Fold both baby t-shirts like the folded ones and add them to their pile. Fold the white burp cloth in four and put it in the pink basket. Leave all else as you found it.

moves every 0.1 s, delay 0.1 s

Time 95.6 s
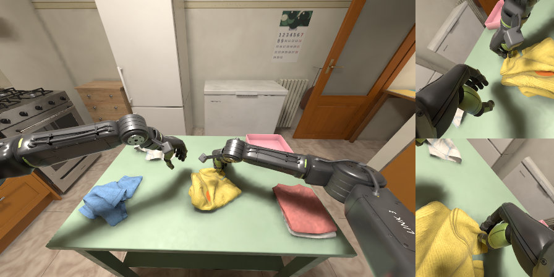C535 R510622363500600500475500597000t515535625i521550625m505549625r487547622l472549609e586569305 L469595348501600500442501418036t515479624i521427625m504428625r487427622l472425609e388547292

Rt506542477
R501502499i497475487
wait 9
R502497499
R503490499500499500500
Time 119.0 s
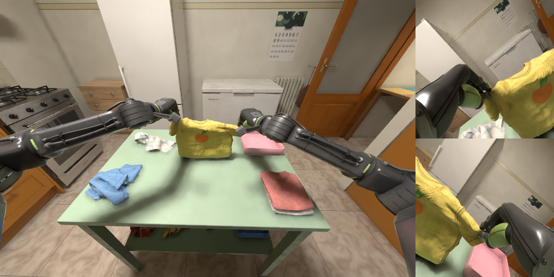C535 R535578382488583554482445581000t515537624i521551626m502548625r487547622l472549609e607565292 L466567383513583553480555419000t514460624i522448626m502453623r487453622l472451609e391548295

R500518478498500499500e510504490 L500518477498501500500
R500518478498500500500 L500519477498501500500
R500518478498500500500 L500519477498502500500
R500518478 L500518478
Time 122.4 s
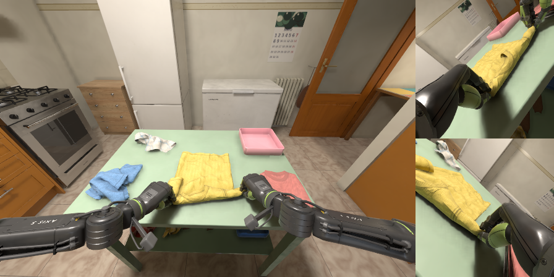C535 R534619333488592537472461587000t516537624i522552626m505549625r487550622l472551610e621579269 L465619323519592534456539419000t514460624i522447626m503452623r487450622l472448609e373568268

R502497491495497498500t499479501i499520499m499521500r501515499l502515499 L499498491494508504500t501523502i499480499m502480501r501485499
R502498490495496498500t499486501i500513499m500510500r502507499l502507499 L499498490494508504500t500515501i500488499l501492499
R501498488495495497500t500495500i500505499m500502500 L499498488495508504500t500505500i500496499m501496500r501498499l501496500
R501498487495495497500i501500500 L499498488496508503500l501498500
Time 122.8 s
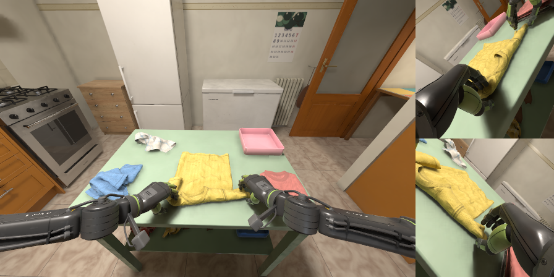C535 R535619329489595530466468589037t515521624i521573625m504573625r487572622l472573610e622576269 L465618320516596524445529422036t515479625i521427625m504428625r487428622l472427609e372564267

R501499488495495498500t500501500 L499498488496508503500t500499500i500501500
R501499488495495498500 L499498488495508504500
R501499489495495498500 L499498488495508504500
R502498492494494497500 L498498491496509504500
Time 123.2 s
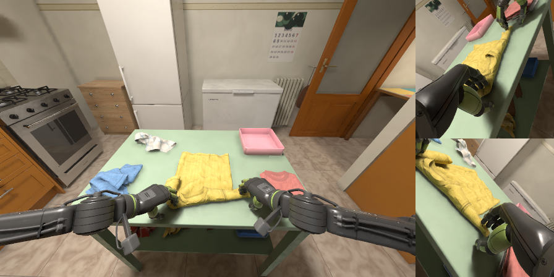C535 R535618323490597522459476588037t515521624i521573625m504572625r488572622l473574610e624573268 L464618314514598515434520427037t516479624i521427625m505427625r487427621l473425609e371561266

R502496495495493497500 L496497495497508503500
R502494499497492498500 L494495498497507503500
R503492500497491498500 L494492499498507502500e498490496
R503489501497491499500 L494489500499506501500
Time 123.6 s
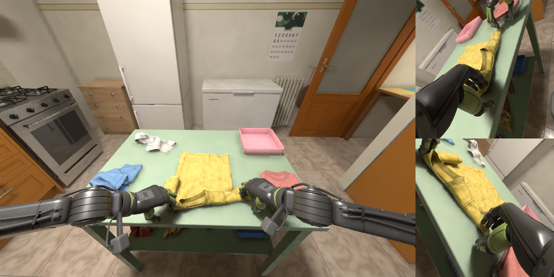C535 R536617321492599514449484584037t515521624i521573625m504572625r488572622l473574610e625570267 L463617311510599509425513435036t516479624i521428625m505427625r487427621l473425609e370558264

R503486501498492499500 L493488501499505501500
R503486501499493499500 L494489501499504501500
R503486502499494499500 L495488501500504501500
R503487502499495499500 L495488501500503501500
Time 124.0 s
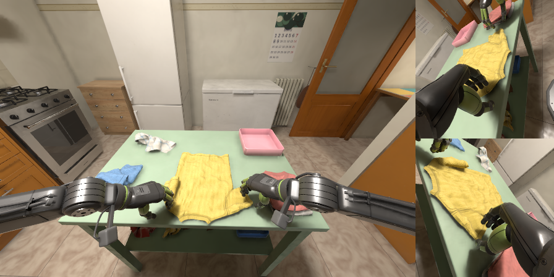C535 R537613321493599510439487578037t515521624i521573625m504572625r488572622l473574610e626565266 L460613312509599507420511441036t516479624i521428625m505427625r487427621l473425609e369556262

R502486502499495499500 L494488501499503501500
R502486502499495499500 L495488501499503501500
R502487501499495499500 L495488502500503501500
R503487502499496499500 L495488502500503500500
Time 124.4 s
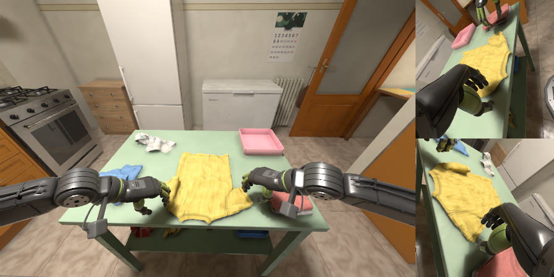C535 R538607322493599508433489573037t515521624i521573625m504572625r488572622l473574610e627562266 L458608312508600505417510445036t516479624i521428625m505427625r487427621l473425609e368554260

R503487502499496499500 L495489502499503500500
R502487502499496500500 L495489502
R501489502500497500500 L496490501500502501500
R501492502500498500500 L497493501
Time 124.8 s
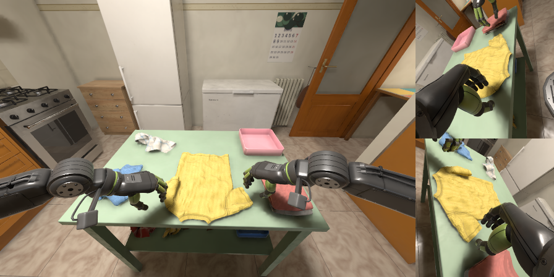C535 R539602323494600506428491569037t515521624i521573625m504572625r488572622l473574610e627560266 L455604313508600505415509448036t516479624i521428625m505427625r487427621l473425609e368554258

R501495500 L499496501500501500500
hold
hold
hold
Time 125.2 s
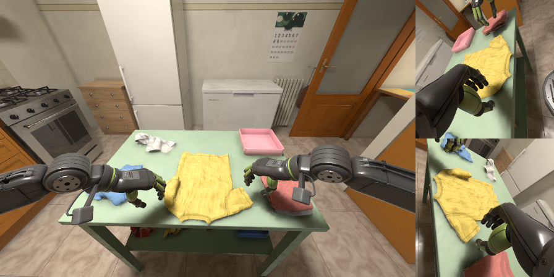C535 R540600324494600506427491567037t515521624i521573625m504572625r488572622l473574610e627560266 L455602314508600504414509449036t516479624i521428625m505427625r487427621l473425609e368553258

B504500500
B515500500
B529500501
B538500501
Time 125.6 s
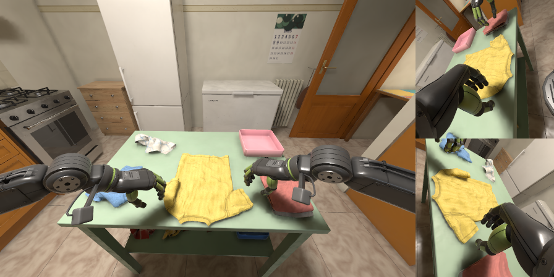C535 R540599324494600507427491567037t515521624i521573625m504572625r488572622l473574610e627560267 L455601314508600505414509450036t516479624i521428625m505427625r487427621l473425609e368553259

B538500501
B526500500
hold
hold
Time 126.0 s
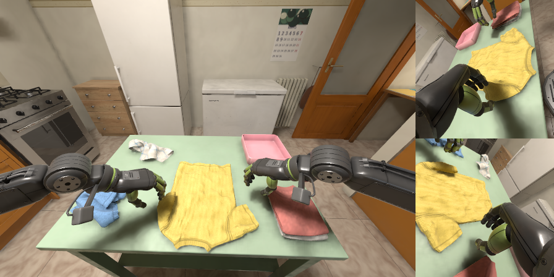C536 R540601322493600505427492567037t515521624i521573625m504572625r488572622l473574610e626559262 L455603312508600503414508449036t515479624i521428625m505427625r487427621l473425609e368553254

hold
R500499500
hold
hold
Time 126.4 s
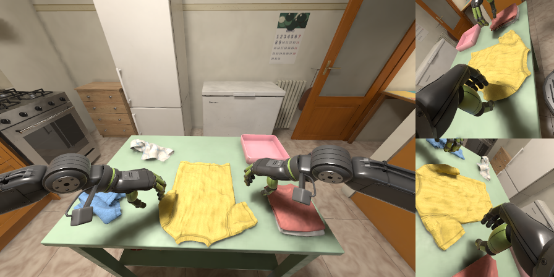C535 R540600324494600506427491567037t515521624i521573625m504572625r488572622l473574610e627560267 L455602314508600505414509449036t516479624i521428625m505427625r487427621l473425609e368553259

hold
hold
hold
hold
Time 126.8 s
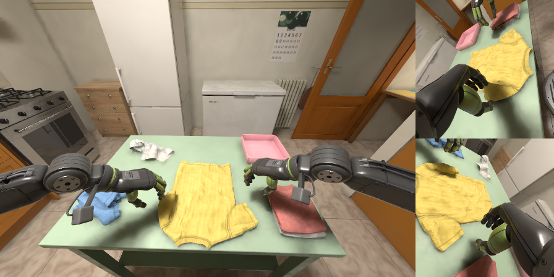C535 R540600324493600506427491567037t515521624i521573625m504572625r488572622l473574610e627560266 L455602314508600504414509449036t516479624i521428625m505427625r487427621l473425609e368553258

R493499506500498500500r500499500l500499500 L500499500500502500500
R485500513500495500500t501507499i499496499m500498499 L500499501500503501500
R475500521500492499500t500502500i500498500m500499500 L500500503500505501500
R469500526500490499500t501509499i500495500m500497500 L501500503499507501500
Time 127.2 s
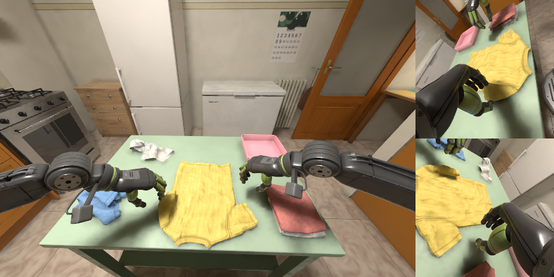C535 R535600327493600505423491564033t515524624i521571625m504571625r488572621l473574610e624560271 L455602314507600504413508452036t516479624i521428625m505427625r487427621l473425609e368553259

R465501528500489499500t500498501i500501501m500501501 L501500503499507501500
R465501528500489499500i500501500m500500501 L501500503500507501500
R464501527500489499500m500501500 L502500503500508501500
R464502526500488500500 L502500503500508501500
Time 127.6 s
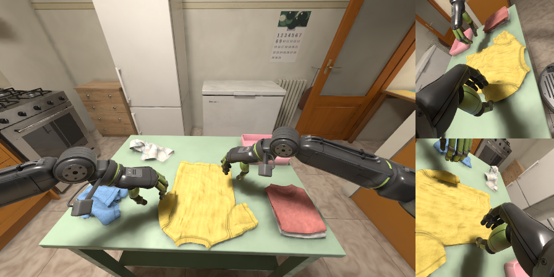C535 R520601339494600503414494550032t515524624i521570625m504571626r488571621l473573610e612562287 L455602315506600503408507462036t516479624i521428625m505427625r487427621l473425609e369553262

R464503525500488500500e463501530 L502500503500508501500
R464503524500489500500 L503501503499508502500
R464503524500489499500 L503501503499508502500
R463505523500489499500 L503501504500508501500
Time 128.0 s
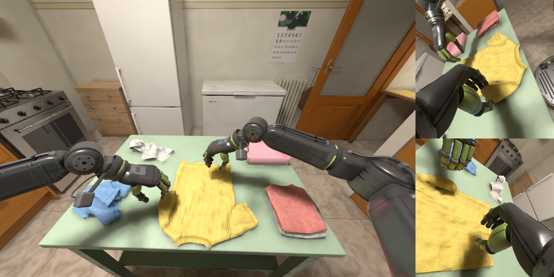C535 R504602350495600501406494534033t515523624i521571625m504571625r488571621l473573610e596563301 L456603317504600501404504474036t516479624i521428625m505427625r487427621l473425609e371552266

R463507522501490499500 L503502504500508501500
R464510521501492498500 L504502504500508501500
R464514520500494498500 L506502504500508502500
R466517519500494498500 L506503504500508502500
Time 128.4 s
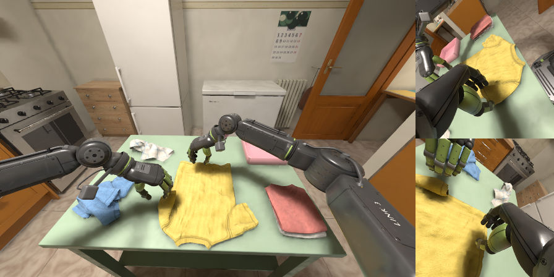C535 R488606360497600500402497521033t515523624i521571625m504571625r488571621l473573610e576565310 L457604319503600500401503485036t516479624i521428625m505427625r487427621l473425609e373552271

R466520518501494499500 L507504504500508501500
R467521516501494499500 L506505504500507501500
R474518512500495498500e448498498 L505504503500506501500e505497511
R482512508500497499500e459493497 L504502502500504501500
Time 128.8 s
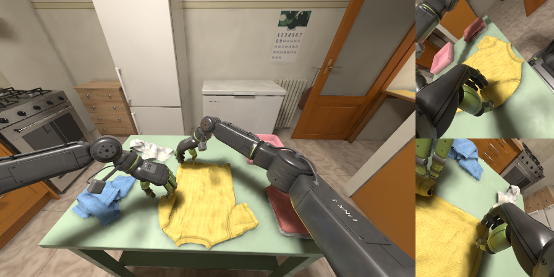C535 R473615367499600499401499511033t515523624i521571625m504571625r488571621l473573610e552568312 L459606321501600500400501496036t515479624i521428625m505427625r487427621l473425609e377553277

R492505505
R499502501501500500500
hold
hold
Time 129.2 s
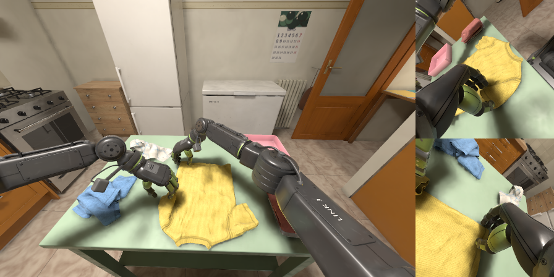C535 R470618369500600500400500509033t515523624i521571625m504571625r488571621l473573610e541566311 L460607322500600500400500499036t516479624i521428625m505427625r487427621l473425609e378552279

R501499499 L503499500t499506500i500494500m499494500r500493500l500493500
L505499500t499510500i500490500m499490500r500490500l500492500
R500500500 L508499501l500493500
R500501500 L510500501t500505500l500495500
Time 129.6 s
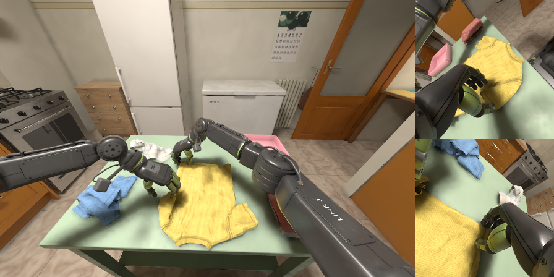C535 R470618369500600500400500509033t515523624i521571625m504571625r488571621l473573610e541566311 L461607322500600500400500499050t515486624i521421625m504420625r487420621l472419610e378552280

R500502500 L509502502
R501502500 L507503502501500500500
R500501500 L505506501
R500501499 L503508500
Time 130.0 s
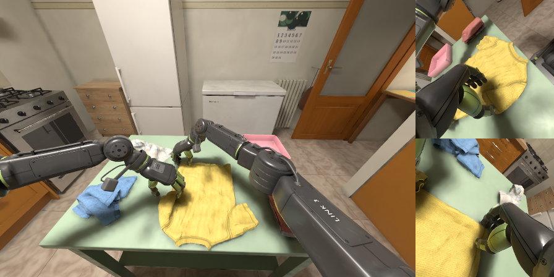C535 R470620370500600500400500509033t515523624i521571625m504571625r488571621l473573610e539567311 L464609323500600500400500499056t515489624i521418625m504417625r487417621l472415610e380552282

L501509500
R501500499 L501509500
R501500499 L502509500
L501508499
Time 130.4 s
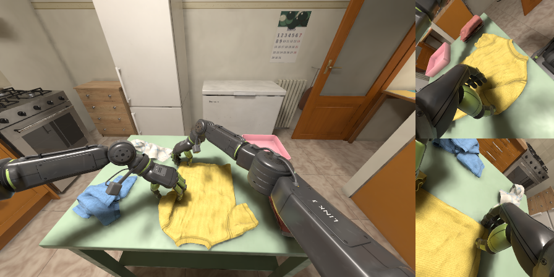C535 R469620370500600500400500510033t515523624i521571625m504571625r488571621l473573610e539567310 L465613324500600500400500499056t515489624i521418625m504417625r487417621l472415610e381554283

L501507499
R502499499 L501505499
L501502499
hold
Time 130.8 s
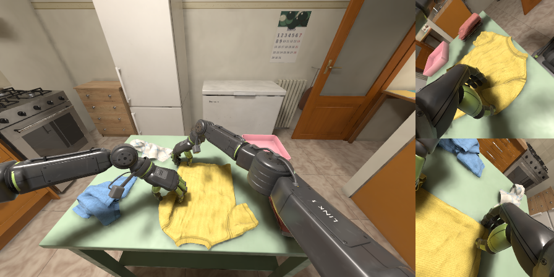C535 R470621370500600500400500509033t515523624i521571625m504571625r488571621l473573610e538567310 L465616324500600501400500499056t515489624i521418625m504417625r487417621l472415610e381555284

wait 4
R501498498
hold
hold
R501499498
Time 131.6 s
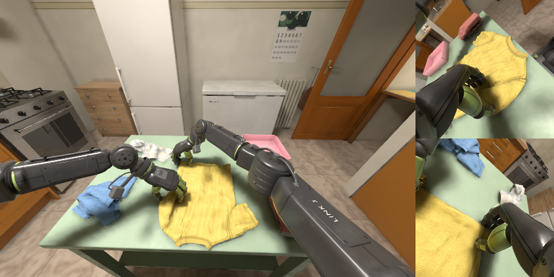C535 R469621370500600500400500509033t515523624i521571625m504571625r488571621l473573610e539567310 L465616324500600501400500499056t515489624i521418625m504417625r487417621l472415610e381555284

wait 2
R501500499
R501502499
R501502498
R501501498
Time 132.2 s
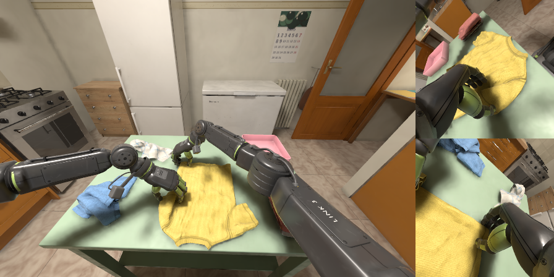C535 R469621370500600500400500509033t515523624i521571625m504571625r488571621l473573610e538568310 L465616324500600501400500499056t515489624i521418625m504417625r487417621l472415610e381555284

R502501499
R501502499
R501502498
R501502498
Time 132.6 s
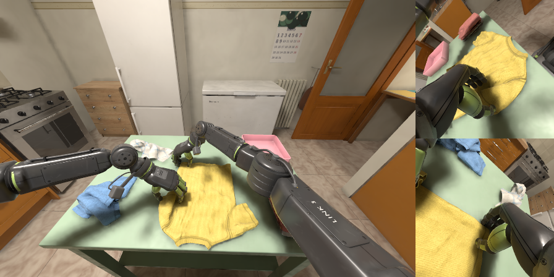C535 R469623370500600500400500509033t515523624i521571625m504571625r488571621l473573610e538568310 L465616324500600501400500499056t515489624i521418625m504417625r487417621l472415610e381555284

R502502499
hold
Rt499500500 L501499500
Rt499499500
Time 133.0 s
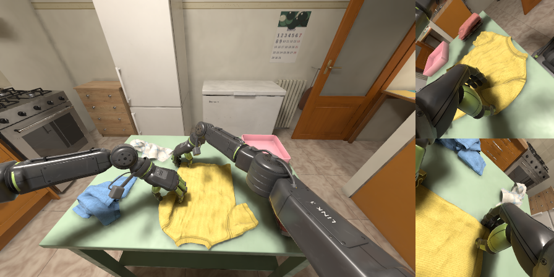C535 R469623370500600500400500510033t515523624i521571625m504571625r488571621l473573610e538569310 L465616324500600501400500499056t515489624i521418625m504417625r487417621l472415610e381555284

hold
hold
L501501499t500494500i500505500m500505500r500505500l500504500
L501502499
L501503499t500494500i500505500m500505500r500505500
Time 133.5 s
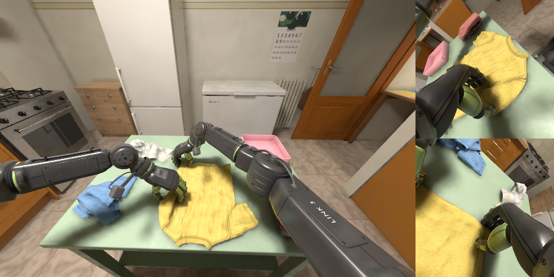C535 R469623370500600500400500510033t515523624i521571625m504571625r488571621l473573610e538569310 L465616324500600501400500499054t515488624i521419625m504418625r487418621l472416610e381556284

L501503499t500496500i500505500m500505500r500505500l500503500
Lt500496500i500504500m500505500r500505500l500503500
Lt500496500i500504500m500505500r500505500l500503500
Lt500496500i500504500m500505500r500505500l500503500
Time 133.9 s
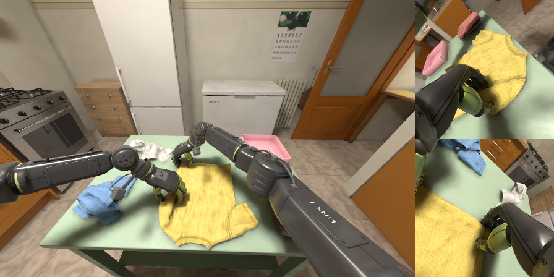C535 R469623370500600500400500510033t515523624i521571625m504571625r488571621l473573610e538569310 L465618324500600501400500499041t515481625i521425625m504425625r487425621l472421610e381556284

Lt500496500i500504500m500505500r500505500l500503500
Lt500496500i500504500m500505500r500505500l500503500
Lt500495500i500504500m500505500r500505500l500504500
Rt499498501 Lt500495500i500504500m500505500r500505500
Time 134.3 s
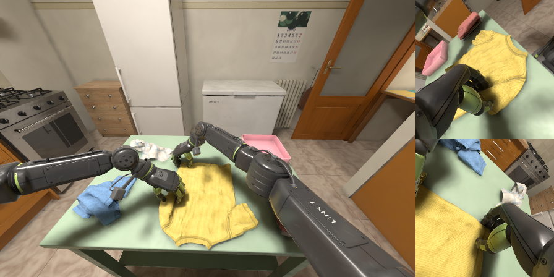C535 R469623370500600500400500510033t515523624i521571625m504571625r488571621l473573610e538569310 L465618324500600501400500499031t515477625i521430625m504431625r487431621l472424610e381556284

Lt500495500i500504500m500505500r500505500l500504500
Rt498498501 Lt500495500i500504500m500505500r500505500l500504500
Lt500495500i500504500m500505500r500505500l500504500
Lt500495500i500504500m500505500r500505500l500505500
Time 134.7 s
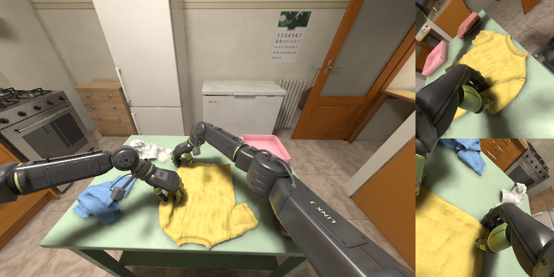C535 R469623370500600500400500510033t515523625i521571625m504571625r488571621l473573610e538569310 L465618324500600501400500499019t515471625i521435625m504437625r487437621l472429610e381556284

Rt499498500 Lt500495500i500504500m500505500r500505500l500505500
Lt500495500i500504500m500505500r500505500l500506500
Lt500495500i500504500m500505500r500505500l500506500
Lt500495500i500504500m500506500r500505500l500506500
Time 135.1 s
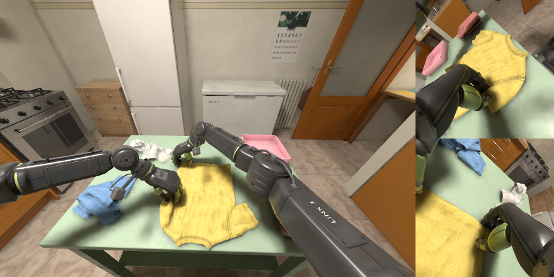C535 R469623370500600500400500510033t515523625i521571625m504571625r488571621l473573610e537569310 L465618324500600501400500499008t515465625i521440625m504443626r487443622l472435610e381556284

Rt499498500 Lt500495500i500504500m500506500r500505500l500506500
Lt500494500i500505500m500506500r500505500l501506500
Lt500493499i500505500m500506499r500505500l501506499
Rt499504500i500496500m500495500r500496500l500496500 Lt500492499i500506500l500506499
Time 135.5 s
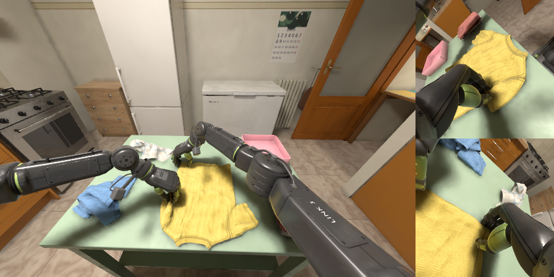C535 R469623370500600500400500510033t515523625i521571625m504571625r488571621l473573610e537569310 L465618324500600501400500499000t515462625i521444626m503449626r487449622l472442610e381556284

Rt500505500r500495500 Lt500496498i500507499l500506500
R502502498i500496500m500495500r500495500l500496500 Li500508498
R501502498t500505500i500495500m500495500r500495500l500495500 Lt501481493i499510496m501507496l500503500
Rt500505500m500495500r500495500l500495500 Lt503465484i498517492m502510494
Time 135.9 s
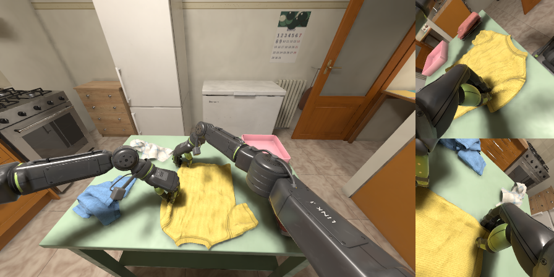C535 R470623370500600500400500510027t515525625i521567625m504567625r488567621l473570610e538569310 L465618324500600501400500499000t516463626i521448626m503451627r487453622l472449610e381556284

Rt500506500i500495500m500495500r500495500l500494500 Lt506452474i497523488m502514492
Rt500506500i500495500m500495500r500495500l500494500
Rt500507499i500495500m500495500r500495500l500494500
Rt501507499i500495500m500495500r500495500l500494500
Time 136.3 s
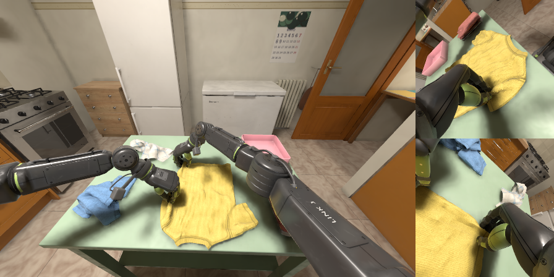C535 R470623370501600500400501510017t514529625i521561625m504561625r488561622l472563610e538569310 L465618324500600501400500499000t516460625i522447626m505450627r487453622l472451609e381556284

R501501499t501507499i500495500m500495500r500495500l500494500
Ri500495500m500495500r500495500l500494500
Rt500505500i500495500m500495500r500495500l500494499
R500502498t500504500i500494500m500495500r500495500l500494499
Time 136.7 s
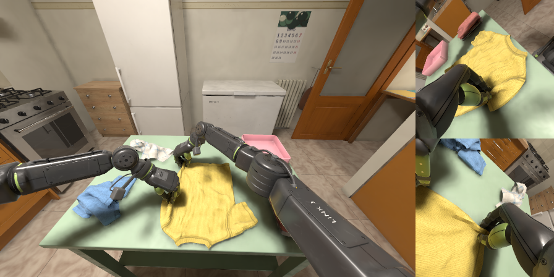C535 R470623370500600500400500510005t515535624i521556626m504555626r488555622l472555610e538569310 L465618324500600501400500499000t516460626i522446626m505450627r487453622l472451609e381556284

R501502498t500505500i500494500m500494500r500495500l500495500
Rt500501499i500493498m500494499r500495500
Rt502517494i499490496m501495497
Rt504532486i498483492m501491494
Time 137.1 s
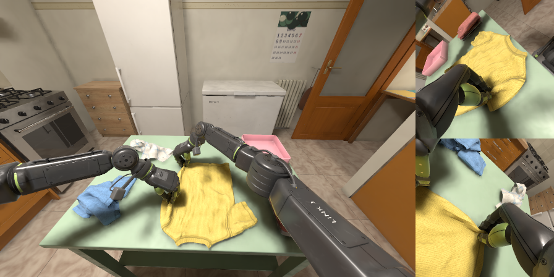C535 R469623370500600500400500509001t514535625i522552626m504550627r488549622l472549610e538569310 L465618324500600501400500499000t516460626i522446626m505450627r487453622l472451609e381556284

Rt506545476i497476488m501488492
hold
R501501499
hold
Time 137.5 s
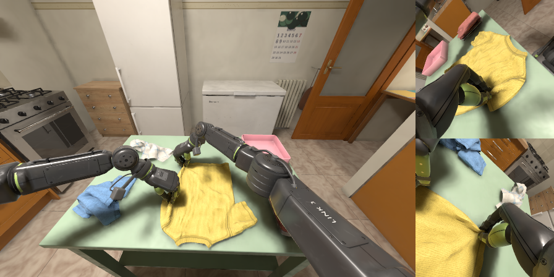C535 R469623370500600500400500510000t515537625i520552626m507551626r488547622l472549610e538569310 L465618324500600501400500499000t516460626i522446626m505450627r487453622l472451609e381556284

R501502498i498475487
hold
hold
Rt505542476
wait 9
R501500497500500502500 L502496499500503501500
R502498497501500505500 L503493499500505502500
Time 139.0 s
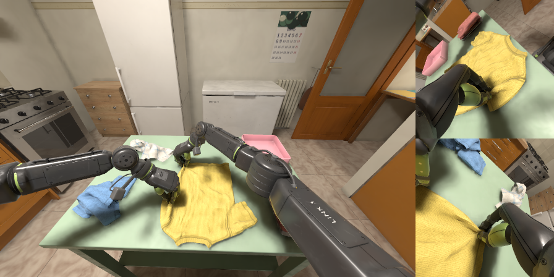C535 R470623370500600500400500510000t516538625i521552626m508552626r488547622l472549610e538569310 L465618324500600501400500499000t516460626i522446626m505450627r487453622l472451609e381556284

R505495498501500508500 L506490498501508502500
R507491498501500510500e525504503 L510488496501510503500
R508489498501500511500e526503502 L514488494501511504500
R509490498501500511500 L518490492501511504500
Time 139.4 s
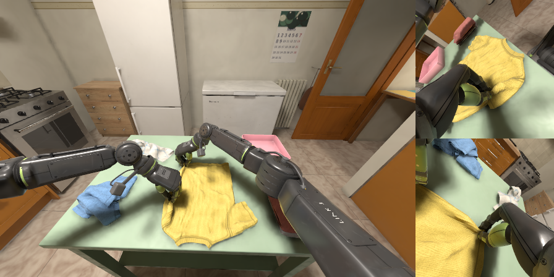C535 R470621370490600501401490510000t516538625i521552626m508552626r488547622l472549610e547571311 L467614323497600502401497510000t516460626i522446626m505450627r487453622l472451609e384555287

R509492498501500510500 L521492491501511503500e516493517
R509493498501500510500 L522494491501510503500e517494517
R510494499501500510500 L522497491501510503500e520494518
R510496498501500509500 L523498491501509503500
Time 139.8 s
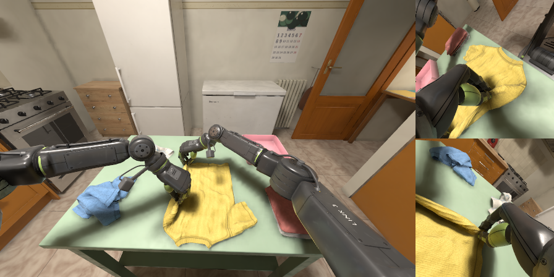C535 R473618369475597503404475509000t516538625i521552626m508552626r488547622l472549610e556574311 L475611320493600504404492525000t516460625i522446626m505451627r487453622l472451609e390552294

R510497498501500509500 L523499491501509502500
R510499498500500509500 L523501491501509502500
R510499499501500509500 L522503491501509502500
R509500499501500509500 L522505491501510503500
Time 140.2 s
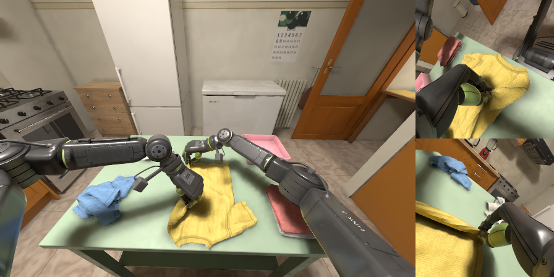C535 R476617369462593504408462509000t516538625i521552626m508552626r488547622l472549610e563580309 L484611317489599506408488538000t517460625i522446627m505451627r487453622l472451609e399550301

R509502499501500509500 L521507491501510503500
R509504499501500510500 L519509491501510503500
R507505499501500511500 L515510493501511503500e522500511
R505506499501500510500 L511511494501511503500
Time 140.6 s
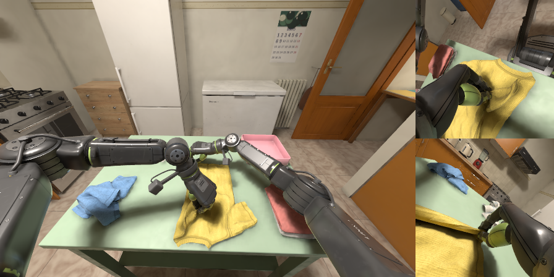C535 R479618369450586505414449509000t516538625i521552626m508552627r488547622l472549610e567586306 L493615314486599510416483551000t517459625i522446627m505451626r487453622l472451609e409551307

R504505499501500508500 L506509495500509502500
R502504499501500506500 L503506496500506502500
R500502500 L501503497500503501500
R499500500500500501500
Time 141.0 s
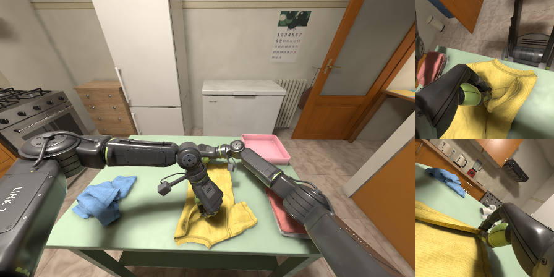C535 R481620369439579506421439508000t516538624i521552626m508552627r488547622l472549610e567592303 L496619312484598513424479562000t517459625i522446627m505451626r487453622l472451609e416552310

hold
hold
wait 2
L500498500500497499500
L499496502500492499500
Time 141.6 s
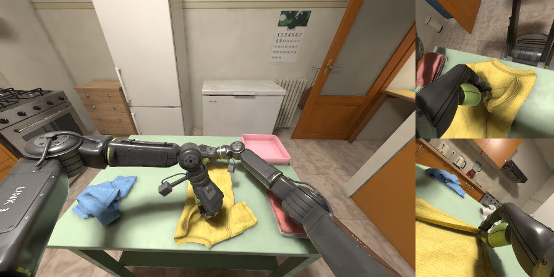C535 R481621369438579506422438508000t516538624i521552626m508552627r488547622l472549610e567593303 L496619312484598513425479562000t517459625i522446627m505452626r487453622l472451609e416552310

R500497500 L498495504499487499500
L498494506499484498500
L498494506499483498500
R500498500 L498495506499483498500
